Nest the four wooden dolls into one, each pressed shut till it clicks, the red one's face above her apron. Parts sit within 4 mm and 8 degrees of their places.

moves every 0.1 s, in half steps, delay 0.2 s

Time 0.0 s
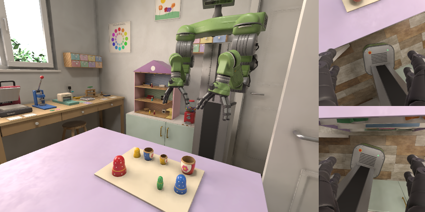C513 R527549482505599486411511544126t518426647i518574647m482574647r482426647e550518556 L566548430482598502438487577126t518574647i518426647m482426647r482574647e623518483

hold
B501496500
B504486500
B508471500
B512458500
B514449499
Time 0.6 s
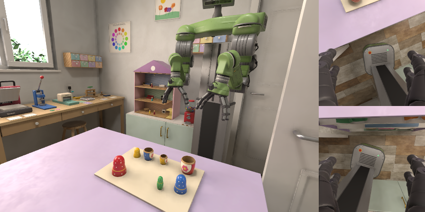C513 R526548483504599486411510544126t518426647i518574647m482574647r482426647e548518557 L565549431481598502438487577126t518574647i518426647m482426647r482574647e621518484

B515445499
B515445500
B514451500
R509498496 B511461500
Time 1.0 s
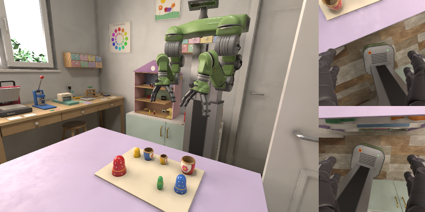C513 R501549496505599485411511544126t518426647i518574647m482574647r482426647e525518570 L540548444482598502438488578126t518574647i518426647m482426647r482574647e598518496

B507475500
hold
hold
hold
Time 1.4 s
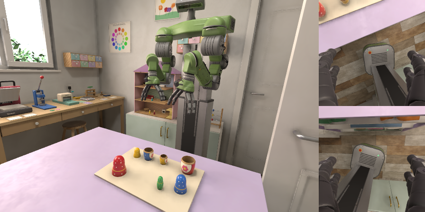C513 R490549501505599485411511544126t518426647i518574647m482574647r482426647e514518575 L529549449483598502438488578126t518574647i518426647m482426647r482574647e588518501

hold
hold
hold
hold
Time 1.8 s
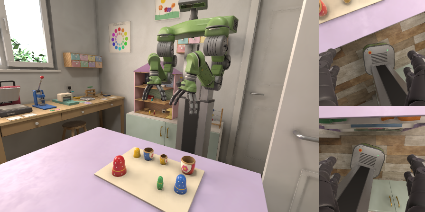C513 R493548500504599486411510544126t518426647i518574647m482574647r482426647e515518575 L532549448482598502438487578126t518574647i518426647m482426647r482574647e588518501

R498500502
hold
hold
R500490490498500502500 L504508489498496498500t500497500i500503500m500503500r500497500
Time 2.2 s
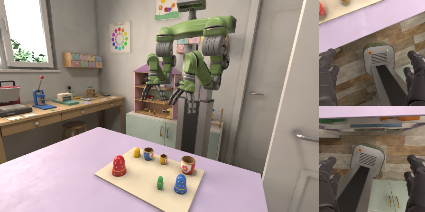C513 R491549501505599486411511544126t518426647i518574647m482574647r482426647e514518575 L531548449482598502438487578126t518574647i518426647m482426647r482574647e587518501

R494482480493500503500 L505516478493490494500t500492500i500509500m500509500r500491500
R487476473489500504500 L504528460488482489500t500488500i500512500m500512500r500488500
R486472468487500505500 L504536446485474486500t500489500i500511500m500511500r500489500
R485466466487500505500 L504540433480470488500t500492500i500511500m500511500r500489500
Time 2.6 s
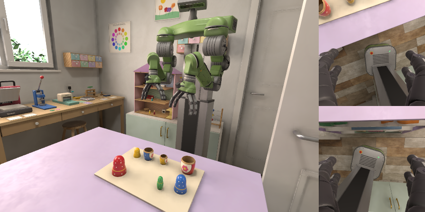C513 R491546498504598483411511544126t518426647i518574647m482574647r482426647e514518574 L532551446485599498434491575120t518568647i518432647m482432647r482568647e587519501

R486462462487500505500 L503538429478470489500t500494500i500511500m500511500r500489500
R486460462485500505500 L501536427475470491500t500495500i500511500m500511500r500489500
R488456463484500507500 L498534426475472491500t500495500i500511500m500511500r500489500
R486452462482500506500 L492532423473472494500t500493500i500511500m500511500r500489500
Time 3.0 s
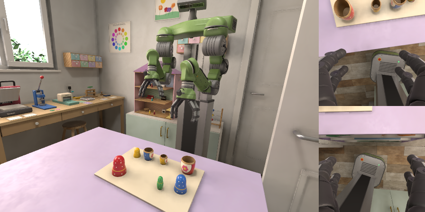C513 R488539490500596474411512543126t518426647i518574647m482574647r482426647e512519569 L533559431496599483420507560095t518557647i518446647m482446647r482554647e583525496

R486450462482500506500 L486530421470472498500t500492500i500511500m500511500r500489500
R486448462482500506500 L482526421467472499500t500491500i500512500m500512500r500488500
R485446464482500506500 L478524422469474502500t500491500i500512500m500512500r500488500
R487444466482500506500 L472522420468476505500t500491500i500512500m500512500r500488500
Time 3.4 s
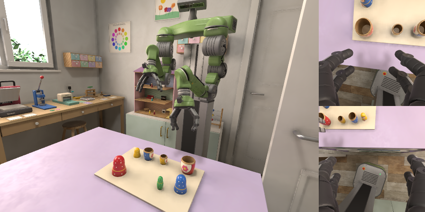C513 R484528481495592461410513541126t518426647i518574647m482574647r482426647e509518561 L530566412506593463409521537071t518547647i518460647m482460647r482540647e577532489

R488444469482500508500 L466522421465478509500t500492500i500512500m500512500r500488500
R490444471482500508500 L458520421465482513500t500489500i500506500m500506500r500494500
R491444474482500506500 L451518424466484515500t500488500i500506500m500506500r500494500
R491444478485500505500 L445514425466486517500t500488500
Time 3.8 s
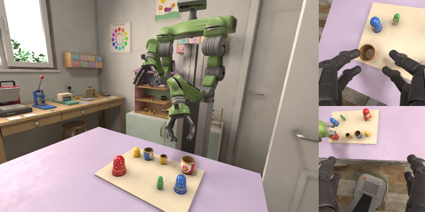C513 R481518474491587451409513540126t518426647i518574647m482574647r482426647e507518557 L525571397510584447404523519050t518538647i518473647m482473647r482527647e572535484

R492448480485500505500 L439514430467488521500t500497499i500507499m500507499r500493499
R494454482487500505500 L434512435468492524500t500489497i500519494m500519494r500481494
R495456485487500505500 L435510443472494525500t500498499i500502499m500502499r500498499
R496460489489500506500 L448506458479496520500t500490498i500509497m500509497r500491497
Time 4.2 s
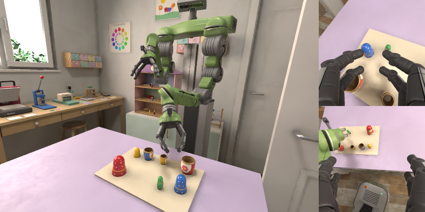C513 R479506468488580441409514538126t518426647i518574647m482574647r482426647e505516550 L511574379505570428401511503028t518526646i518482646m482482646r482518646e564538477

R497466493491500504500 L463502474486500515500t500501502i500490503m500490503r500510503
R501478496 L478500487492502509500t500501501
R502492500 L489498496495500505500
R502500502498500500500
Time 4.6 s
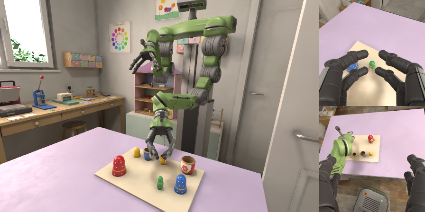C513 R478499466486576437408514537126t518426647i518574647m482574647r482426647e504514547 L502575372500562421400501501025t518521646i518481646m482481646r482519646e559537474

Li500499500m500499500r500501500
hold
hold
R502498502
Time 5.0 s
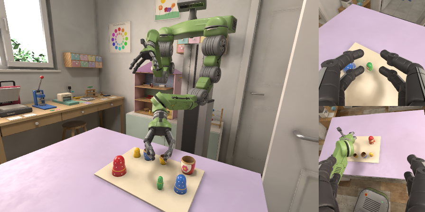C513 R478499466486575436408514537126t518426647i518574647m482574647r482426647e504515547 L502575372499561421400500501029t518523646i518478647m482478647r482523647e559537474

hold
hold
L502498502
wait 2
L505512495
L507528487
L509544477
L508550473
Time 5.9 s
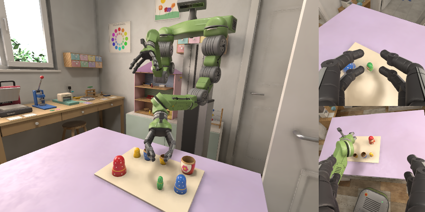C513 R478499466486575436408514537126t518426647i518574647m482574647r482426647e504514547 L502577371500561421400500501029t518523646i518478647m482478647r482522647e559537473

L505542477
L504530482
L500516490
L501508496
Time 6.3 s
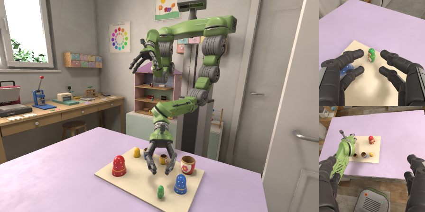C513 R478499466486575436408514537126t518426647i518574647m482574647r482426647e504515547 L503586366500561421400500501029t518523646i518478647m482478647r482522647e558537470

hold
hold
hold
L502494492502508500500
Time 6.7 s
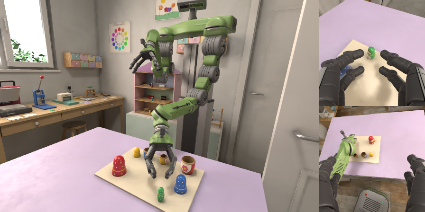C513 R478499466486575436408514537126t518426647i518574647m482574647r482426647e504515547 L503588365500561421400500501029t518523646i518478647m482478647r482522647e557537469

L503488484502514500500
L505484478504520499500
L505486477506524499500
L506488471506524499500
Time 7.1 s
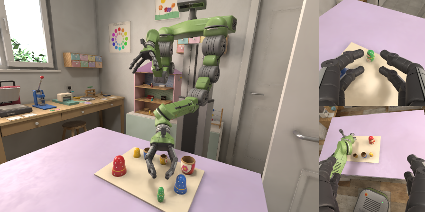C513 R478499466486575436408514537126t518426647i518574647m482574647r482426647e504515547 L504586362493562422400500509029t518523646i518478647m482478647r482522647e559537468

L505494466506522499500
L501502465504514501500
L498514471
L498516481500502500500
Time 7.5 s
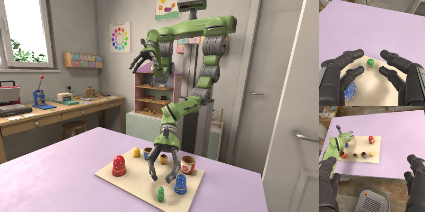C513 R478499466486575436408514537126t518426647i518574647m482574647r482426647e504515547 L504585356483565426403500523029t518523646i518478647m482478647r482523647e560536465

L500508492
L500502500
hold
L502498502
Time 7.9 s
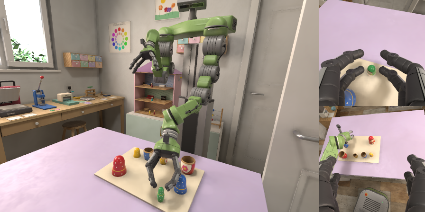C513 R478499466486576436408514537126t518426647i518574647m482574647r482426647e504515547 L503588352482566427403500524029t518523646i518478647m482478647r482523647e558534461

hold
Lt500498500i500503500m500503500r500497500
Lt500496500i500505500m500505500r500495500
hold
Lt500496500i500505500m500505500r500495500
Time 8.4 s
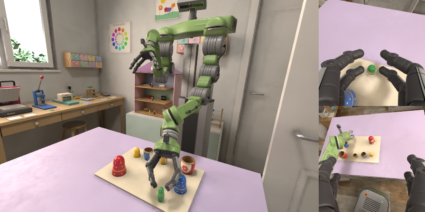C513 R478499466486575436408514537126t518426647i518574647m482574647r482426647e504515547 L504588352482566427403500524029t518522646i518478647m482478647r482522647e558534461

Lt500496500i500505500m500505500r500495500
Lt500496500
Lt500497499i500506498m500506498r500494498
Lt500490496i500516493m500516493r500484493
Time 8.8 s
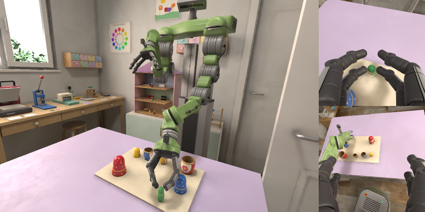C513 R478499466486575436408514537126t518426647i518574647m482574647r482426647e504515547 L504588352482566427403500524018t518517646i518484647m482484647r482516647e558534461

L500496502t500499500i500503499m500503499r500497499
L501484504t500497500i500504499m500505499r500495499
L500468508t500504503i500491504m500495503r500505503
L503448525500502500500m500495502r500506502
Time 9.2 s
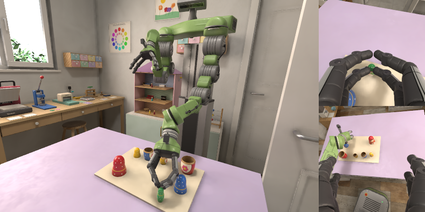C513 R478499466486575436408514537126t518426647i518574647m482574647r482426647e504515547 L503588352482566427403500524001t518511645i518494643m482490645r482510645e558534461

L504438546500506500500t500503501r500506502
L507446573500508500500
L507462591500510500500
L509480602500512500500
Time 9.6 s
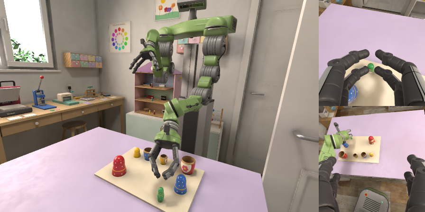C513 R478499465486576436408514537126t518426647i518574647m482574647r482426647e504514547 L504579357480566427403500526011t518514647i518487646m482487647r482514647e561535466

L509492602500512500500
L508502604500510500500
L507506602500510500500
L508506596500510500500
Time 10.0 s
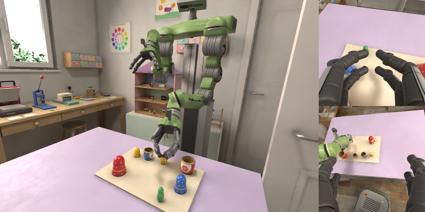C513 R478499466486575436408514537126t518426647i518574647m482574647r482426647e504514547 L505574376474566429406500534012t518514647i518486647m482486647r482514647e570539480

L506506585500508500500
L505506564500506500500
L503504542
L503502523
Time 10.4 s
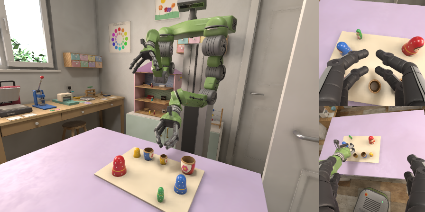C513 R478499466486576436408514537126t518426647i518574647m482574647r482426647e504514547 L506575396470566431408500540012t518514647i518486647m482486647r482514647e580540493

L501500513
L501500506
hold
hold
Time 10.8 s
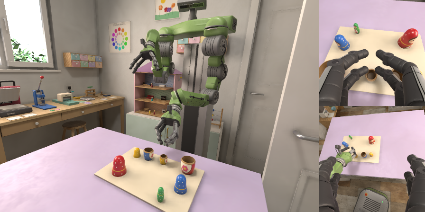C513 R478499466486575436408514537126t518426647i518574647m482574647r482426647e503515547 L507575402469566431409500541012t518514647i518486647m482486647r482514647e584540496

L502498502
L502498498t500503500i500497500m500497500r500503500
L501500484t500508500i500492500m500491500r500508500
L500502463498498502500t500508500i500492500r500508500
L498504434496496501500
L497506409496494501500
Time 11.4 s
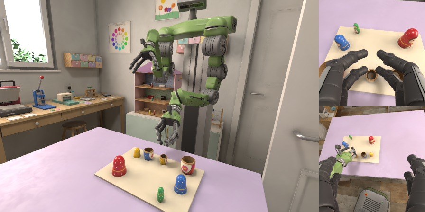C513 R478499466486575436408514537126t518426647i518574647m482574647r482426647e503515547 L507575401469566431409500541018t518517647i518483647m482483647r482517647e583540495

L496506395496494501500
L497506391493492503500
L498506393493492503500
L499506402495494503500
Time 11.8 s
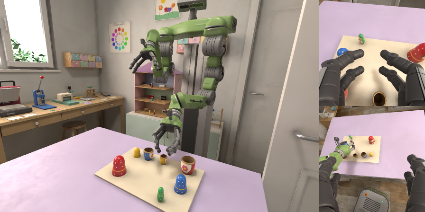C513 R478499466486575436408514537126t518426647i518574647m482574647r482426647e504515547 L506577380471563428407500537029t518523647i518478647m482477647r482522647e572540483

L500502424496496501500
L501502449
L500500471498498500500
L501498488
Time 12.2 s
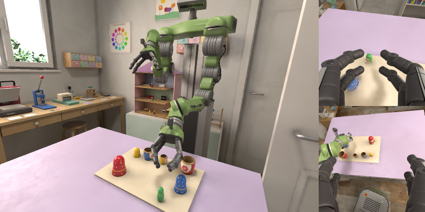C513 R478499466486575436408514537126t518426647i518574647m482574647r482426647e504515547 L505578362473560425406500533029t518523647i518478647m482477647r482523647e566538472

L500496498
hold
L500498502
hold
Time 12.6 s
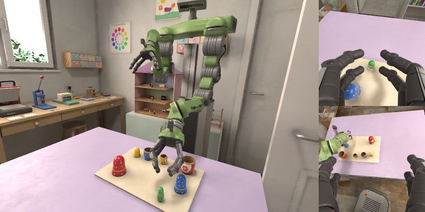C513 R478499466486575436408514537126t518426647i518574647m482574647r482426647e504515547 L505579359474560424405500533029t518523647i518478647m482477647r482523647e565538470

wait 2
L499510494
L495524485
L493538476
L490542471
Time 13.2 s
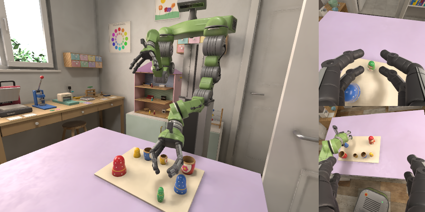C513 R478499466486575436408514537126t518426647i518574647m482574647r482426647e504514547 L505580358474560424405500533029t518523647i518478647m482477647r482523647e565537470

L493536476
L495524485
L497512493
L498504498
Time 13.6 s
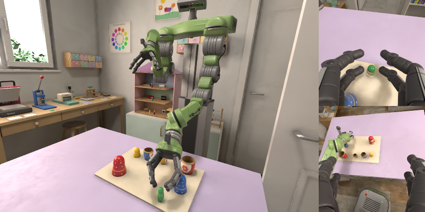C513 R478499465486576436408514537126t518426647i518574647m482574647r482426647e504515547 L503589352474560424405500533029t518523647i518478647m482477647r482523647e561536463

L500502500
hold
hold
hold
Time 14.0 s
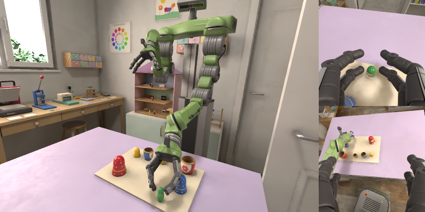C513 R478499466486575436408514537126t518426647i518574647m482574647r482426647e504515547 L503590351474560424405500533029t518523647i518478647m482477647r482523647e560536462

Lt500495500i500505500m500505500r500494500
L502496502
Lt500495500i500505500m500505500
Lt500495500i500505500m500505500r500495500
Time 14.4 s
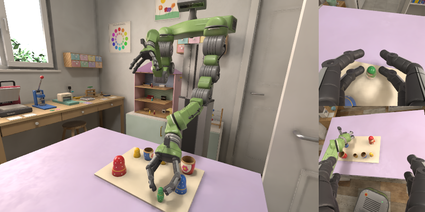C513 R478499466486575436408514537126t518426647i518574647m482574647r482426647e504515547 L503590351474560424405500533023t518519647i518481647m482480647r482519647e560536462

Lt500497499i500505498m500505498r500494498
Lt500489496i500517493m500517493r500482493
Lt500497499i500505498m500505498r500495498
Lt500492497i500512496m500515495r500485494
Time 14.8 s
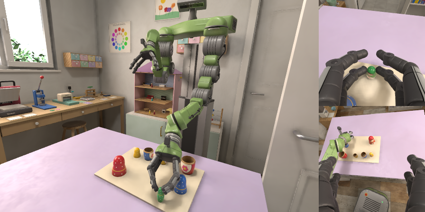C513 R478499466486575436408514537126t518426647i518574647m482574647r482426647e504515547 L503590351474560424405500533013t518515646i518486646m482484646r482515647e560536462

L502490502t500489495i500515493m500524489r500476488
L501476504t500504503i500493504m500501501r500500501
L503458517500502502500t500506503i500490504
L504442538500504502500
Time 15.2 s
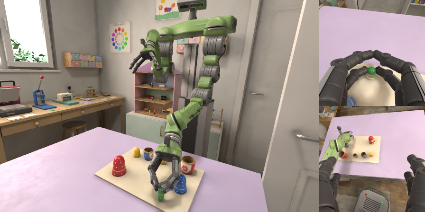C513 R478499466486575436408514537126t518426647i518574647m482574647r482426647e504514547 L503588351474560424405500533000t518508644i518496643m482486646r482514646e561536462

L505440562500506500500m500502500
L507454583500508500500t500501500r500498499
L508474598500510500500m500503500
L508488604500512500500
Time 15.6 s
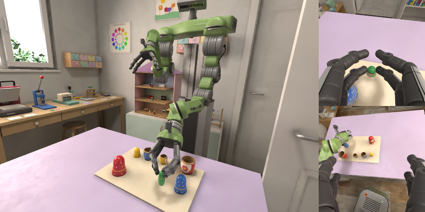C513 R478499466486576436408514537126t518426647i518574647m482574647r482426647e504514547 L504578360471560425407500536011t518514647i518487646m482484647r482516648e564537469

L508496604500512500500m500503499r500497499
L510504604500512500500
L509506600498510500500m500503498
L508508594498508500500r500496498
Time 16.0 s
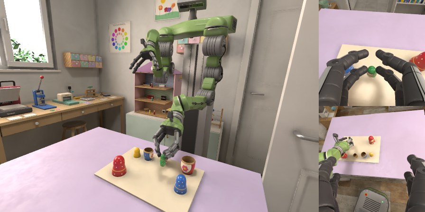C513 R478499466486576436408514537126t518426647i518574647m482574647r482426647e504514547 L505576381465560428410499543012t518514646i518486646m482485648r482516647e574540485

L506506577500506500500m500503498
L505504554500504500500m500504499
L503502533500504500500r500496498
L502502519
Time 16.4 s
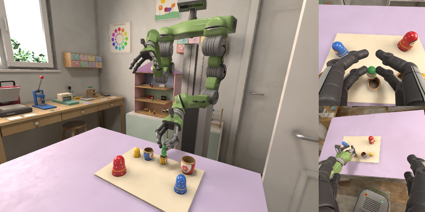C513 R478499466486575436408514537126t518426647i518574647m482574647r482426647e504514547 L507577398462560429412500547012t518514646i518486646m482485647r482515647e584541497

Lr500495499
hold
L500500502
Lm500505498
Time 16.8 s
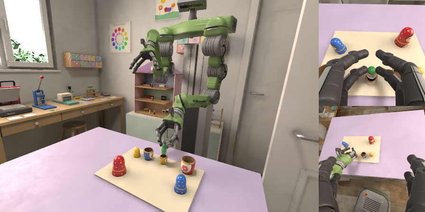C513 R478499466486575436408514537126t518426647i518574647m482574647r482426647e503515547 L507577402461560430413500549012t518514646i518486646m482485647r482515647e587540499

hold
L502498502r500495498
Lm500505498r500494498
L502502502
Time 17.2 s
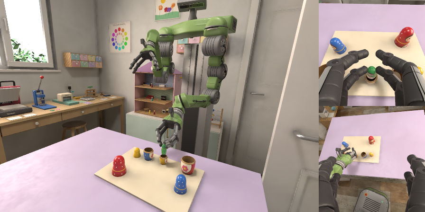C513 R478499466486575436408514537126t518426647i518574647m482574647r482426647e503515547 L507578402461560430413500549012t518514646i518486646m482485647r482515647e587540499

L502512500
L502526500500500498500m500506498
L500536500
L500540502
L502532502r500493498
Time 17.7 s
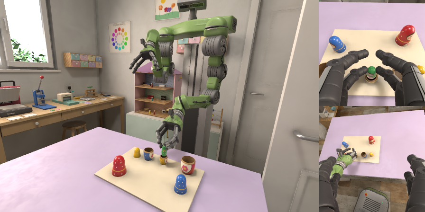C513 R478499466486575436408514537126t518426647i518574647m482574647r482426647e503515547 L507580402461560430413500549012t518514646i518486646m482485647r482515647e587541499

L502520502
L502512502
L502508502
hold
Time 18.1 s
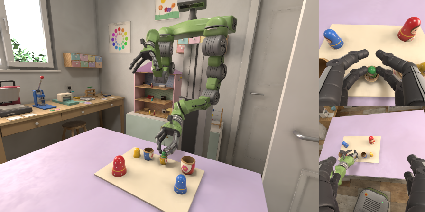C513 R478499466486575436408514537126t518426647i518574647m482574647r482426647e503515547 L507587402462560430413501549012t518514646i518486646m482485647r482515647e586542499

hold
Lt500502500i500498500r500494497
Lt500507500i500493500m500499499r500501498
Lt500512500i500487500m500492499r500508498
